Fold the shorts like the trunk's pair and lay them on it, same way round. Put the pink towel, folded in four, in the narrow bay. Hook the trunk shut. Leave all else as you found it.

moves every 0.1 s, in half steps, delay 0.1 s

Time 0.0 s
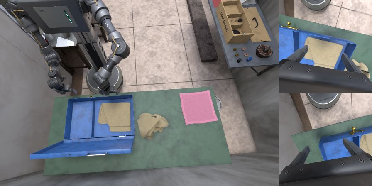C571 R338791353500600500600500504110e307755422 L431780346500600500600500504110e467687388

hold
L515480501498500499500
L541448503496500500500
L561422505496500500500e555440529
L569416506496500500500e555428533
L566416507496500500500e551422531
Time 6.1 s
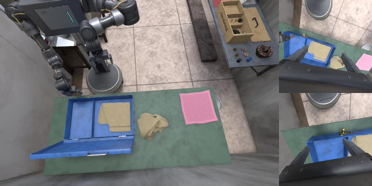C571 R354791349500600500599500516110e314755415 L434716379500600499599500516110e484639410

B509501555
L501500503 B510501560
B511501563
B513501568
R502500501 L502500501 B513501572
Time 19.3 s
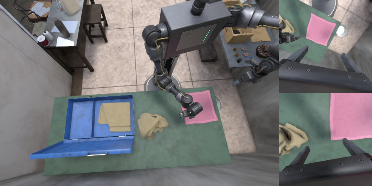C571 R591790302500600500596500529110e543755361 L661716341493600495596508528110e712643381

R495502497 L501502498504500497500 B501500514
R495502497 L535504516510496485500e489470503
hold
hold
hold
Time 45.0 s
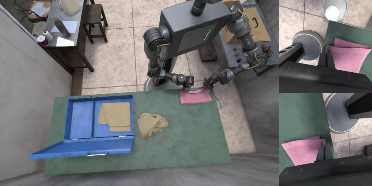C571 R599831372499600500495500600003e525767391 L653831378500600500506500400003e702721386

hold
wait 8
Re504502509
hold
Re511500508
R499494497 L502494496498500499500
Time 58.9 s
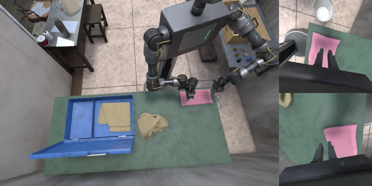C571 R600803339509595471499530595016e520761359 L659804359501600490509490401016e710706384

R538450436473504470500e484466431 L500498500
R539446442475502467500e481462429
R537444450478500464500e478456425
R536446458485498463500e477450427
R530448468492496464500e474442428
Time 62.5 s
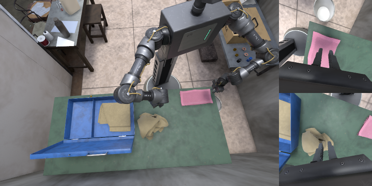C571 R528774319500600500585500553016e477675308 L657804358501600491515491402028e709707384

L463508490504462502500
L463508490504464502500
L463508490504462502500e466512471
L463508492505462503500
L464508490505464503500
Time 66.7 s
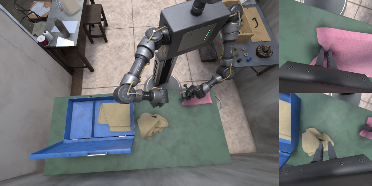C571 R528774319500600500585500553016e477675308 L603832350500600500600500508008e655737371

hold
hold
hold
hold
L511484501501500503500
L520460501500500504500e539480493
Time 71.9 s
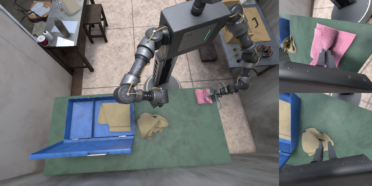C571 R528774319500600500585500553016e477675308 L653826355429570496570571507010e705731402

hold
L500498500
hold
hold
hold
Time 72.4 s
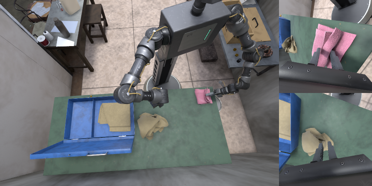C571 R528774319500600500585500553016e477675308 L653824355428570497570572507033e706730402

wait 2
L515502501500500487500
L533504501501500471500
L542502502501500464500
L544504502501500464500e522474500
L546504503502500465500
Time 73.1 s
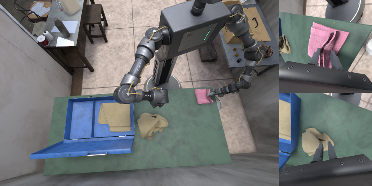C571 R528774319500600500585500553016e477675308 L658825355440580497580560507033e708727404

L546504503503500463500
L546504503503500463500
L544498502501500464500
L529478506500500473500
L509456509501500480500
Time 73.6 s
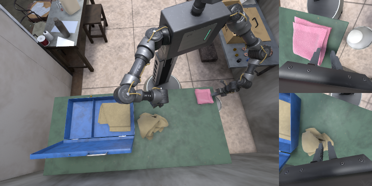C571 R528774319500600500585500553016e477675308 L670826356467594498594533508033e712723402

L497442510501500485500
L490442511501500485500
L475444509498500483500
L457448509496500482500
L446450508492500480500e488490467
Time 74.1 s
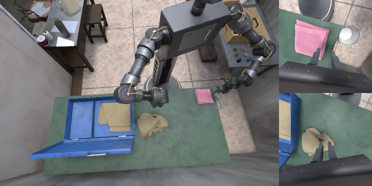C571 R528774319500600500585500553016e477675308 L669813358482598498598518508033e715717402

L445452510492498480500e480492456
L444452509492498480500e471490440
L448454509493500483500e465480425
L466470505495500488500e472480441
L487488502
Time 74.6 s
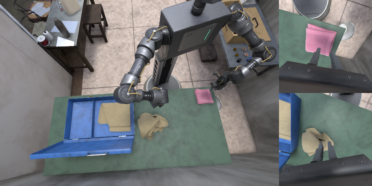C571 R528774319500600500585500553016e477675308 L654800361500599490600501508033e709713387

hold
hold
hold
hold
B500500499
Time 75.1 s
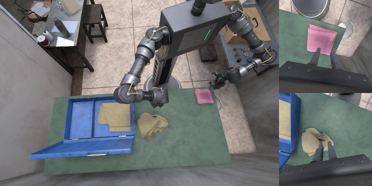C571 R529774319500600500585500553016e477675308 L654799361501599490600500508033e708712387

B502500492
B506500480
L499500497 B510500465
R496502498 B514499451
B516499441
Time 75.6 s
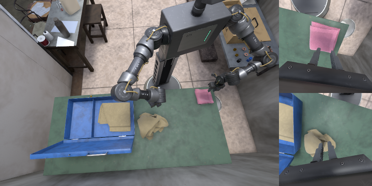C571 R523774320500600500588500548016e470675312 L651799355500599489600500503033e706712377

B518499434
R497500501500502500500 B520499430
L499500502 B521499428
B520499430
L500500500 B518499434
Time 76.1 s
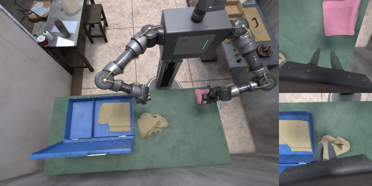C571 R498774326500600500597500524016e446675331 L630799327498599490597500478033e690712335

B516499442
B513499452
B510499465
R504498502 B506500480
L505500503
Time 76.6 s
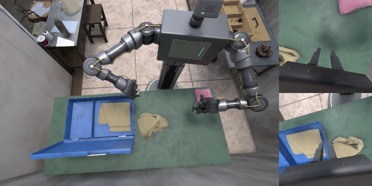C571 R480774336500600500600500503016e430675352 L609799310496600491591500458033e670712305

R505498498500498500500
hold
hold
hold
hold
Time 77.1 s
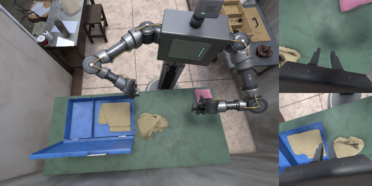C571 R480774336500600500600500503016e429675352 L609799309496599491590500457033e669712304

hold
hold
L477494475501514498522e470474475
L452486450504526497500e445462462
L435482430504534497500e432462462
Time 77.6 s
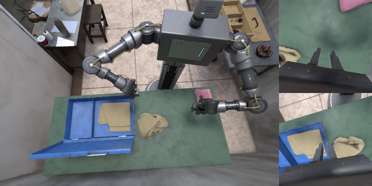C571 R480774336500600500600500503016e429675352 L608799308496600491589500455033e667711303

L434484432505534496500
L436482433502534496500
L439482435502532496500
L441482436504532497500
L439482435504534497500
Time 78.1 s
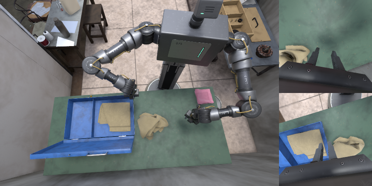C571 R479774336500600500600500503016e429675352 L592795291497600495572499431048e650704295

L436482433502534496500
L436484433502534496500
L438482434502534496500
L444484439502532496500
L463488458501520498500
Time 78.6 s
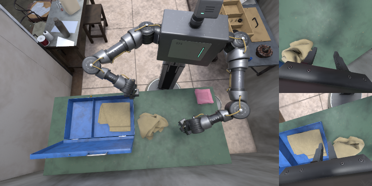C571 R479774336500600500600500503016e429675352 L576791274499600499549500413055e629697292

hold
hold
hold
hold
hold
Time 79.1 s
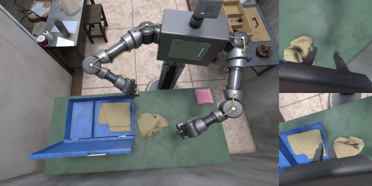C571 R479774336500600500600500503016e429675352 L571789269500600500541500409055e621695292

L488510496500512500533
L479522489500524500500e461502507
L473530486500532500500
L472530485500532500500
L472530488500532500500
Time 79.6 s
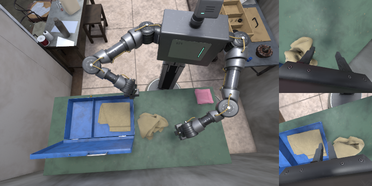C571 R479774336500600500600500503016e429675352 L568793267500600500529500404075e615696294

L473530486500532500500
L475530487500532500500
L473530486498532499500
L473530486498530499500
L475528487499528502500
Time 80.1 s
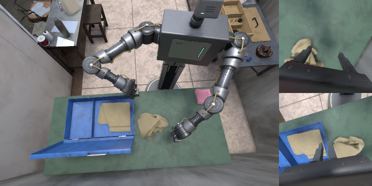C571 R479774336500600500600500503016e429675352 L561801263500600500498500400088e596702302

L482516491499520502500
hold
hold
hold
hold
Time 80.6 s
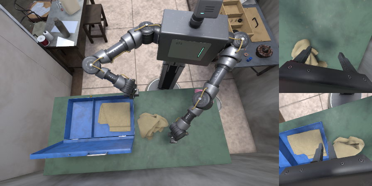C571 R479774336500600500600500503016e429675352 L558804262500600500487500401088e590705307

L503500499 B500500499
R498500504 L504500500 B500500497
R497500505500502500500 L509500500500498500500 B500500493
R494500508 L512500499 B500500489
R492500511500502500500 L514498498500496500500 B500500486
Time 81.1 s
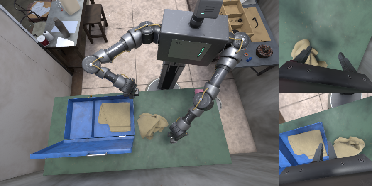C571 R478774337500600500600500502016e428675354 L557804262500600500487500401088e591705306

R492500511500504500500 L519498499500496500500 B500500484
R492500511 L526500498500494500500 B500500482
R494500508 L533500497500494500500 B500500480
R496498507500502500500 L540500496500492500500 B500500478
R497498505 L543500495500492500500 B500500478
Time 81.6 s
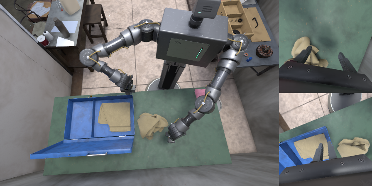C571 R472774346500600500600500493016e423676367 L553804263500600500484500401088e592704300

R498500504 L543500495500492500500 B500500479
L546498494500492500500 B500500479
L546498494500492500500 B500500480
R501500498 L546500494500492500500 B500500482
R505498496 L543500495500492500500 B500500484
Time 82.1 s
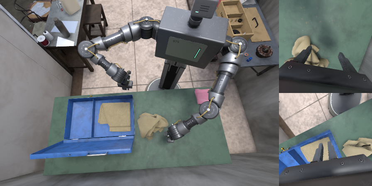C571 R467774355500600500599500484016e420676380 L552804263500600499483499401088e596702291

R505498494500498500500 L539500493500492500500 B500500487
R505500491 L535500493500492500500e534492486 B500500490
R506500489500496500500 L531500496500494500500 B500500494
R506500488 L523500499502496501500 B500500497
R506500488500496500500 L521502499503496499500
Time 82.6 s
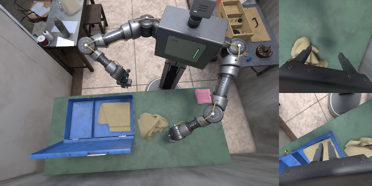C571 R465774358500600500598500482016e419676385 L555804262500600499486499401088e602701285

R506500489 L514500498
R505500494500498500500 L512500499500498500500
hold
L502500501
R500498500
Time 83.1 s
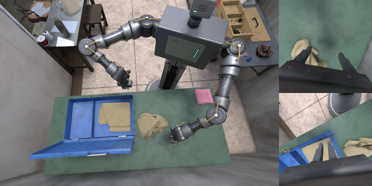C571 R466774357500600500599500483016e420676383 L558804262500600500487500401088e604701285

hold
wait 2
L493506505500486500460
L486512509500470500460
L480516512500462500460
L481514510500462500470
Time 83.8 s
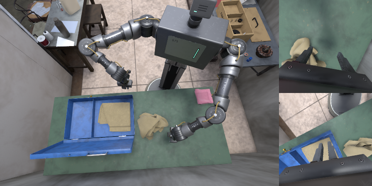C571 R466774356500600500599500483016e420676383 L556805263500600500497500400074e602703286

L480516512500462500500
L480516512500460500500
L480516512500462500500
L481516510500462500500
L481514510500462500500
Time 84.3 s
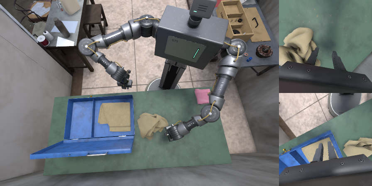C571 R466774356500600500599500483016e420676383 L551809266500600500530500405044e598708289

L480516512500462500500
L480514512500462500500
L482516513500462500500
L481516510500462500500
L481516510500462500500
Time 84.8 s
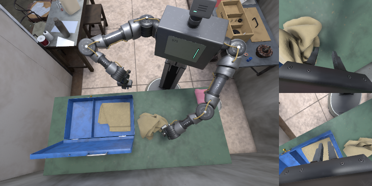C571 R466774356500600500599500483016e420676383 L547813269500600500560500420044e592713294

L481514510498462499500
L483514511498464499500
L486510509500478500500
hold
hold
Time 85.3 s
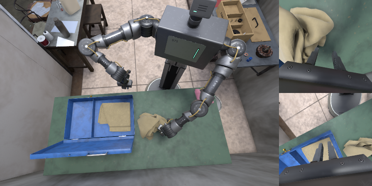C571 R466774357500600500599500483016e420676383 L542817271500600500581500441044e586716300

hold
hold
hold
hold
Le505508503
hold
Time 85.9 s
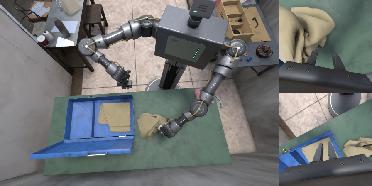C571 R466774356500600500599500483016e420676383 L542817271500600500581500441044e586716299

Le510518507
Le511522508
Le513524509
Le512520506
Le514520507
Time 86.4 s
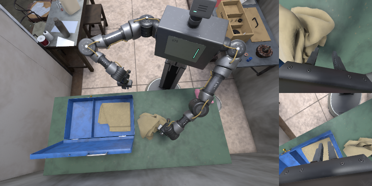C571 R466774356500600500599500483016e420676383 L542817271500600500581500441044e588721301

Le516524508
Le517526511
Le516526513
Le515528515
Le516530517
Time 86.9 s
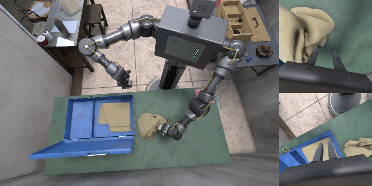C571 R466774356500600500599500483016e420676383 L542817271500600500581500441044e591726303

L500500500500500500494e515532519
L493518496e495518518
L480548492e459494519
L473566486499498502500e429472519
L480558490e438474520
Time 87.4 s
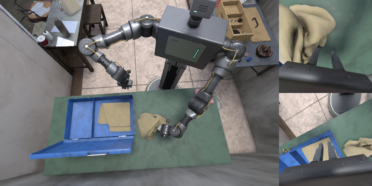C571 R466774357500600500599500483016e420676383 L541821271500600501581500441038e590731308

L493540496496500500500
L496530498
L500526500
L505518507e518532518
L513510518e544544511
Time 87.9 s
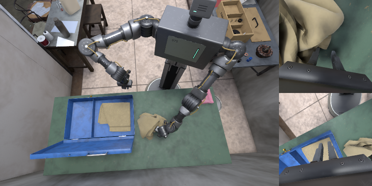C571 R466774357500600500599500483016e420676383 L538832270500600500581500441038e582730313

L517504527500500500500e554548510
L518502530e547540509
L513502518e529524506
Le510510503
hold
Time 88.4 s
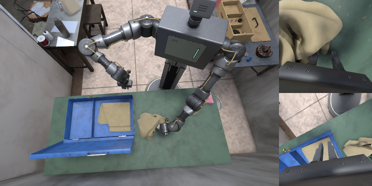C571 R466774356500600500599500483016e420676383 L542833275500600500581500441038e591738315

hold
hold
L500498500
hold
L502500501500500500462
